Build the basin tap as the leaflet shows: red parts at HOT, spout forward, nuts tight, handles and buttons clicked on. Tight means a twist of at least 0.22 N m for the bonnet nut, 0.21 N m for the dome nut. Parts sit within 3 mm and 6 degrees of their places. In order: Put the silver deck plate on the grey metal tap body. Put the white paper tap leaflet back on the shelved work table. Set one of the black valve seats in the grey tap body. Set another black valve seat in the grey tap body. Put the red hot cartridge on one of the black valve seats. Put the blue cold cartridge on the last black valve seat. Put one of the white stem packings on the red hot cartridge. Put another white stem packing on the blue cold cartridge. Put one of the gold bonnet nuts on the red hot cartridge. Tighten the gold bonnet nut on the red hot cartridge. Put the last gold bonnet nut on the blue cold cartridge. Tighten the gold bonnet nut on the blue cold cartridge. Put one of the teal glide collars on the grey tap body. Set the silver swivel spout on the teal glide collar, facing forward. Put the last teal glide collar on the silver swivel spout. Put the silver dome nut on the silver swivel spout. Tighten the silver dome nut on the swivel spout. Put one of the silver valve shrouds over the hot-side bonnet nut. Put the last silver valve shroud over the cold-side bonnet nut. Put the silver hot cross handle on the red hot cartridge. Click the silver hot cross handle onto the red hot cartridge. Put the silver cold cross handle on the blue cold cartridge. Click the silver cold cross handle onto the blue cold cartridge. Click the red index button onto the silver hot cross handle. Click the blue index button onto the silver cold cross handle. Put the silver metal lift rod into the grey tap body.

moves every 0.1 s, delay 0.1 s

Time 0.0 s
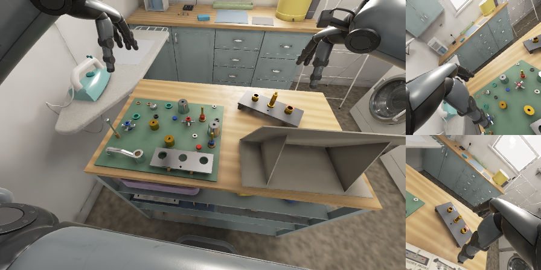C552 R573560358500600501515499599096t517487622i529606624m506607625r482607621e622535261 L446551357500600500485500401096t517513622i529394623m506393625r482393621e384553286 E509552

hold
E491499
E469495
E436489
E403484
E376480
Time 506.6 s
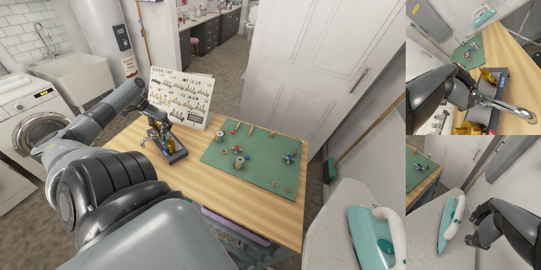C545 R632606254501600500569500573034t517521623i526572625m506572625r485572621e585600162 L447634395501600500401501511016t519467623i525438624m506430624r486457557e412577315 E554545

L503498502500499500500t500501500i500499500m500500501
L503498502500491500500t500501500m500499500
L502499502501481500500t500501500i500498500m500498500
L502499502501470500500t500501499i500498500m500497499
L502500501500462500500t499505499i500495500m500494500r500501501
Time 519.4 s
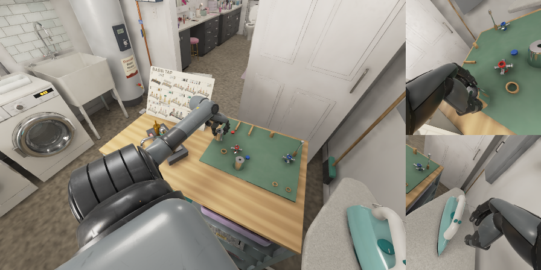C545 R632607254500600500569500573034t517521623i526572625m506572625r485572621e584600162 L520646405501600502409501460038t517481623i526427625m506425624r487460559e450606323 E554545

hold
Lr500499499
hold
L499499500
L495498500
L488495500
L477491501e489499495
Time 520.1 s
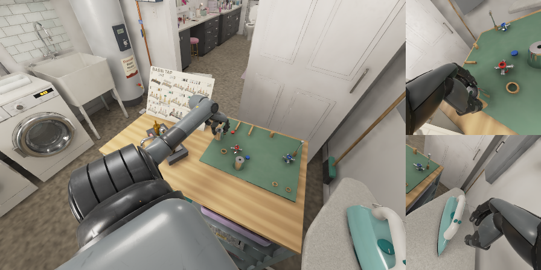C545 R632607254500600500569500573034t517521623i526572625m506572625r485572621e584600162 L519645405501600502409501460038t517481623i526427625m506425624r487458557e449605323 E554545

L467486503
L457483504
L450480504
L447479504
L446478504
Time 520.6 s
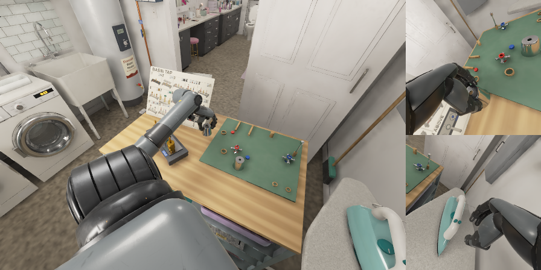C545 R632607254500600500569500573034t517521623i526572625m506572625r485572621e584600162 L500637406500600502409501460038t517481623i526427625m506425624r487458557e440603320 E554545

L446478504
L446478504
L446479504
L446479505
L447479505500500500500
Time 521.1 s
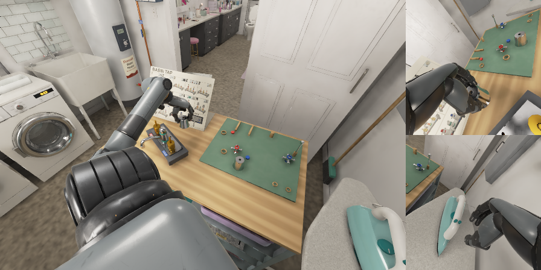C545 R632607254500600500569500573034t517521623i526572625m506572625r485572621e584600162 L470625408500600502408501460038t517481623i526427625m506425624r487458557e428597317 E554545

L447479504
L449479503
L453482503
L464494502
L475506502500500501500
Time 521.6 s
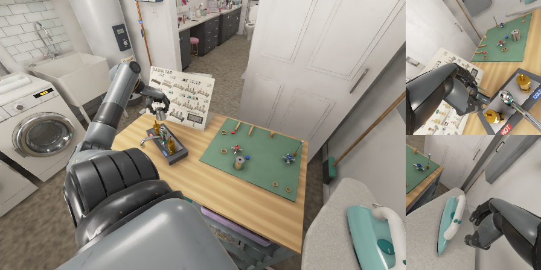C545 R632607254500600500569500573034t517521623i526572625m506572625r485572621e584600162 L443614410500600502408501460038t517481623i526427625m506425624r487458557e421589318 E554545

L488512501
L497512501
L500507500
hold
L500500499
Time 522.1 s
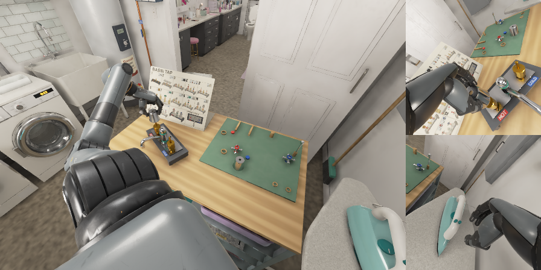C545 R632607254500600500569500573034t517521623i526572625m506572625r485572621e584600162 L436618411499600502408500460038t517481623i526427625m506425624r487458557e421588318 E554545

hold
L500501500
L500505500
L500511500
L500518500
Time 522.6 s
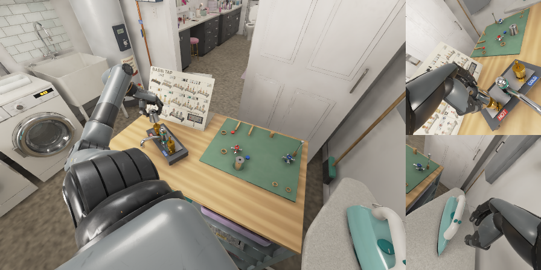C545 R632607254500600500569500573034t517521623i526572625m506572625r485572621e584600162 L436619411499600502408500460038t517481623i526427625m506425624r487458557e421588318 E554545

L500522501
L499520501
L500516500
L500514499
L500512499t503484497r500499500
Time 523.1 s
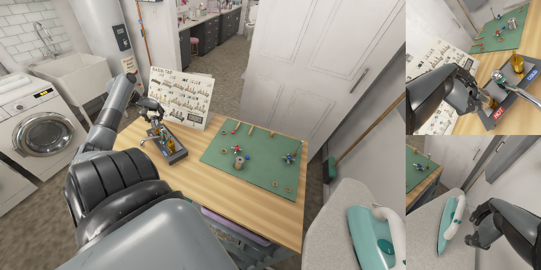C545 R632607254500600500569500573034t517521623i526572625m506572625r485572621e584600162 L435629411499600502408500460038t517481623i526427625m506425624r487458557e423591317 E554545

L500510500
L501510500
L501514500
L500516500
L500513500
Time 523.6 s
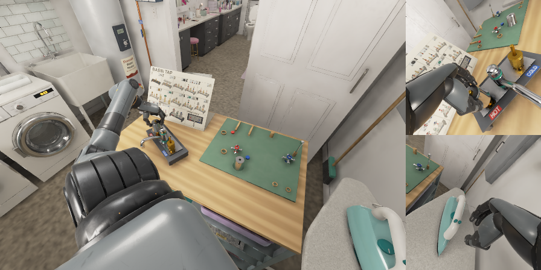C545 R632607254500600500569500573034t517521623i526572625m506572625r485572621e584600162 L436636411499600502408500460038t518481624i526427625m506426624r486457557e424593317 E554545

L500510500
hold
L500501499t500484497i499509499
hold
hold
